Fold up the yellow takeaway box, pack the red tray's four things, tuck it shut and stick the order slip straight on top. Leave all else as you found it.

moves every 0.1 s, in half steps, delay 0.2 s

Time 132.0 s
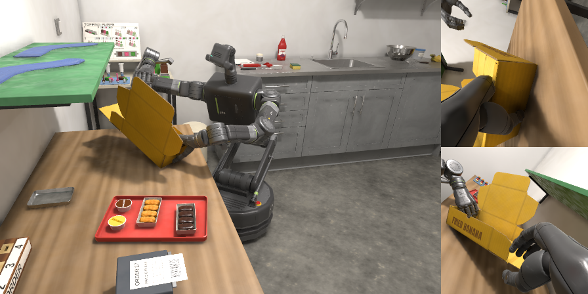C524 R416593605499591458500458409031t515524625i521569625m504570625r488571622l472572609e383604703 L455639528438575478557523421003t521455623i521435626m504441625r488445621l472441609e546624573

L514506509488508484500
L517506511488508484500
L517506513488508484500
L514506509489508486500
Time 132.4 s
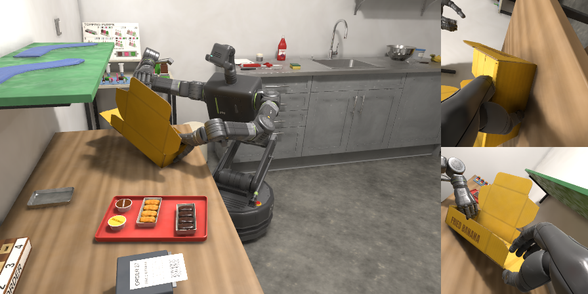C524 R416593605499591458500458409031t515524625i521569625m504570625r488571622l472572609e383603703 L457639529444579475556513418003t520456623i521435626m504441625r488446621l473442609e546621573

L510506506
hold
hold
R479506470498484500500t500507499i500495500m500495500r500494500l500495500
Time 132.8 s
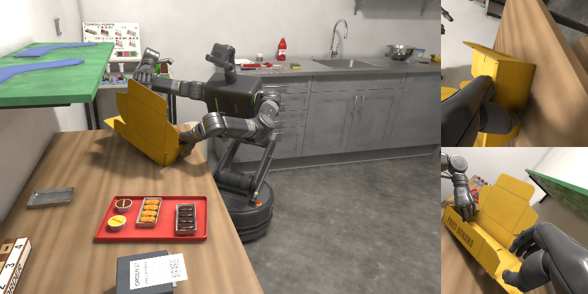C524 R416593605499591458500458409031t515524625i521569625m504570625r488571622l472572609e383604703 L458639530449581472554505416003t520456623i520435626m504441625r488446621l473442609e546619573

R453512437498468502500
R431520411497456503500i500495500m500495500r500494500l500495500 L504506501
R427520404495452503500t500504500i500495500m500495500r500494500l500495500
R427522404495450503500i500495500m500495500r500494500l500495500
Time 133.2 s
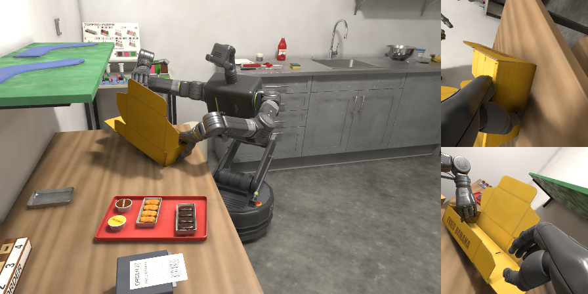C524 R410595597504590458513457410021t515529624i521565625m504566625r488566622l472568609e383606698 L458639530449582472554505416003t520456623i521435626m504441625r488446621l473442609e546619573

R430520409495452505500t500503500i500495500m500495500r500494500l500495500
R439518421495460505500t500504500i500494500m500495500r500494500l500495500 L506504501
R448518434495468503500t500504500i500494500m500495500r500494500l500495500 Lt496483492i500513496m500502499r499499500
R454518443497474503500t500504500i500494500m500495500r500494500l500494500
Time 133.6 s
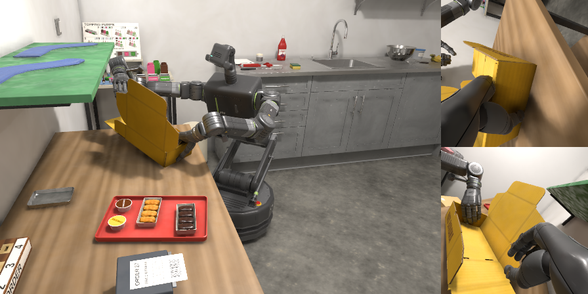C524 R396599578517589459543455421012t515533624i521559626m504560625r488559622l472562609e386609677 L458639530449582472554505416003t520456623i521435626m504441625r488446621l473442609e546619573

R458520448497478503500t500504500i500494500m500495500r500495499l500494500
R467526454498486502500t500504500m500495500l501495500 L504504501
R473534461t500504500m500496500
R474536467500498502500t500504500
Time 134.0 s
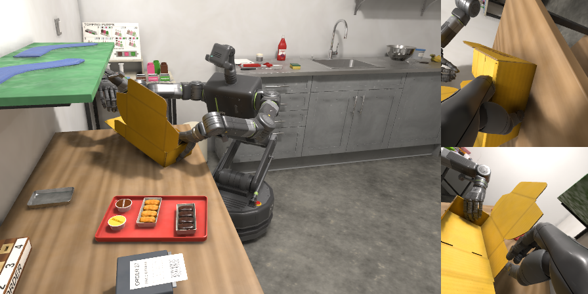C524 R387603567524589460556454431001t515538624i521553626m504554625r488552622l472555609e393605659 L459639530449582472554505416003t520456623i521435626m504441625r487445621l473442609e546619573

R480538468t500503499i500497499
R505542466t501514495i499491497m500496498
R525544466t503524489i499486494m500493497
R531532485t502518493i499489496m500495498
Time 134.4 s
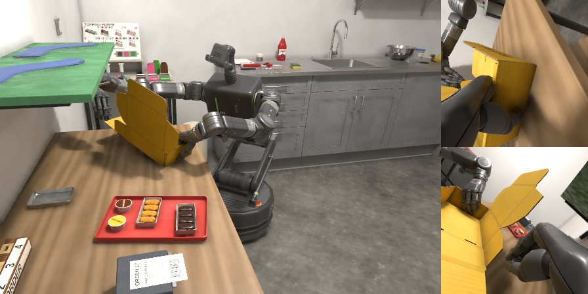C524 R382611559525589461558454433000t515540624i521551626m504551625r488551621l473553609e401602649 L459639530449582472554505416003t520456623i521435626m504441625r487445621l473442609e546619573

R530512506t502507497i499494497m500499499e470536538
R531500528498506502500t501499500i499498499m501501500e452540568 Lt495483492r500501500
R535498537497512503500t500499500i500499499
R539498538495520503500t501502499
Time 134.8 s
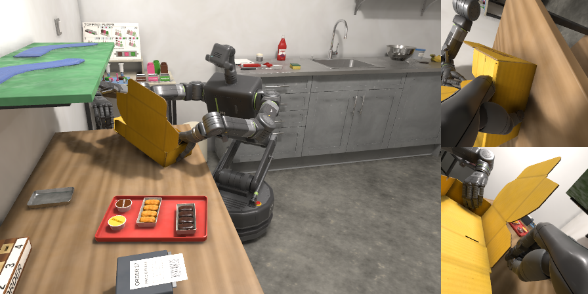C524 R387616557523589461558455432000t514543623i521550625m504549625r488551621l473553609e395609656 L459639530449582472554505416003t520456623i521435626m504441625r487445621l473442609e546619573

R549502534493528504500
R557504526493532506500m500499500 Lr500499500
R562506519493532506500
R561504509499532506500
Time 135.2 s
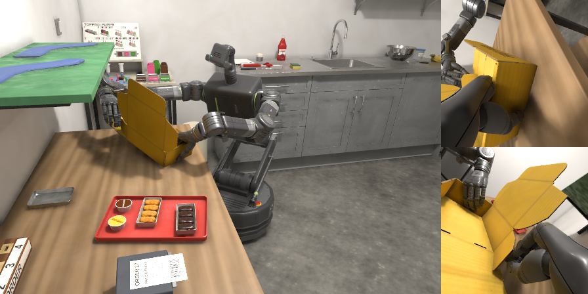C524 R394617564514588455548454425000t514540624i522548625m504550625r488551621l473553609e386616674 L458639530449582473553505416003t520456623i521435626m504441625r487446621l473442609e546619573

R562504500504534509500
R559500491508536510500
R556502483510538510500t500503499
R550502474510538508500i500502500
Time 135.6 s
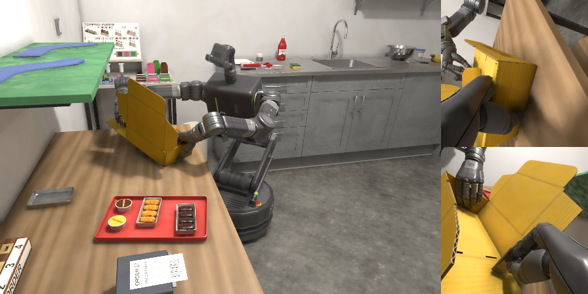C524 R405618565498588453532456416000t514540624i522548625m504549625r488551621l473553609e385612678 L459639530449582473554505416003t520456623i521435626m504441625r487445621l473442609e546619573

R544502468510540508500e524470435
R537500463510540506500e531468427
R532498458510542506500
R523502458507540505500 Lm500501500r500501500
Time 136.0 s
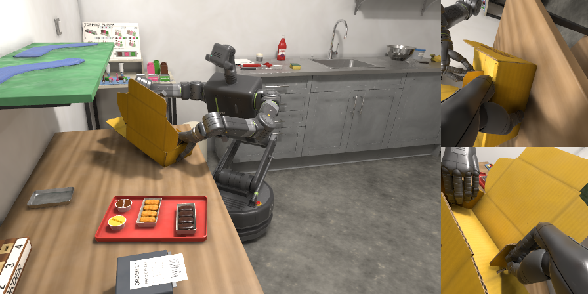C524 R413619560482591463511464407000t514539624i521548625m504549625r488551621l473553609e389606667 L459639530449582473554505416003t520456623i521435626m504441625r487445621l473442609e546619573

R517504459501538506500
R508504474499526504500
R505502487
Lt495483491r500499500
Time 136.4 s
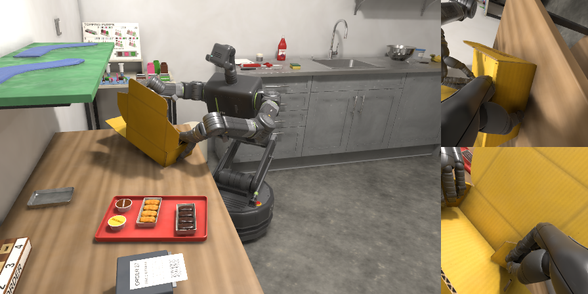C524 R417620552470591472487467406000t514539624i521548625m504548625r488551621l473553609e396603655 L459639530449582473554505416003t520456623i520435626m504441625r487445621l473442609e546619573

hold
hold
hold
hold
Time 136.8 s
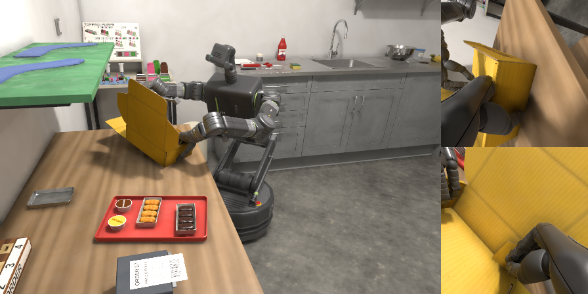C524 R417620551469591472485467407000t514539624i521548625m504548625r488551621l473553609e396603654 L459639530449582472554505416003t520456623i520435625m504441625r487444621l473442609e546619573

R500498502i501502500
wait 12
Ri500502500
hold
hold
hold
Lt494483492r501501500
hold
R502490510500494498500t500501499i501504501m500503500r500502501l499502500
R506472536499480496500t500487502i501518504m499515503r499511502l497513503
R510450555499466494500t500468502i503538504m499535504r499531503l498527502
R513430559494458493500t501461500i501545500m500537501r500540500l499534499
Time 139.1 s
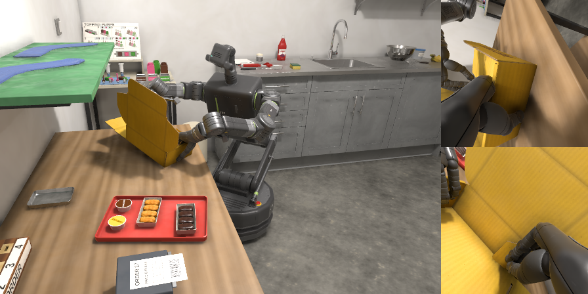C524 R417620552471591471488467407000t514539624i522549625m504550625r488552622l472554610e395603657 L459639530449582473554505416003t520456623i520435625m504441625r488445621l473442609e546619573

R518422553494454491500i499528498m501525498r501530498l502526496e475490555
R525426556493444485500t500486498i498514496m501514497e476498557
R532434560492434481500t500496499l502507497
R535440564493430479500
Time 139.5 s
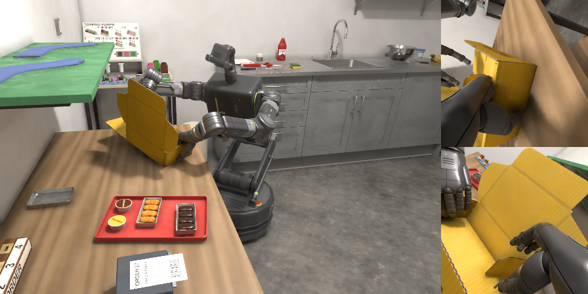C524 R420607563485591462513464408072t515501624i522589629m504588626r487591622l471590609e389602669 L459639530450582472554505416003t520456623i521435625m504441625r488445621l473442609e546619573

R537442565493428479500i499502499r500501500
R538448569494430481500t501501501i499500500
R532470571494440483500
R519506574497462488500t500501500
